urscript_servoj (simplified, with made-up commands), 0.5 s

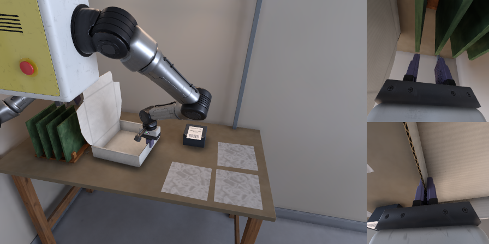R joints 31 40 -81 91 42 -63 67, 361 -224 52, 0 0 -100, 12 99 0, 3. L joints -3 18 -28 129 2 -98 33, 363 159 254, 40 0 -92, 0 100 0, 36. Torso joints 575. Base. Camera -574 -512 792, 84 11 -53, 16 -99 5
right: servoj([0.5422, 0.7006, -1.4172, 1.5881, 0.7325, -1.1026, 1.1614])
right: rq_move(247)
left: servoj([-0.0519, 0.3185, -0.4913, 2.2600, 0.0360, -1.7104, 0.5762])
left: rq_move(156)
set_torso([0.575])
set_base([0.000, 0.000, 0.0000])

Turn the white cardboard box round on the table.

right: servoj([0.3686, 0.7194, -1.2759, 1.7056, 0.6068, -1.1761, 1.7770])
right: rq_move(255)
left: servoj([-0.0527, 0.3185, -0.4922, 2.2650, 0.0342, -1.7147, 0.5769])
set_torso([0.574])
set_base([0.000, 0.000, 0.0001])
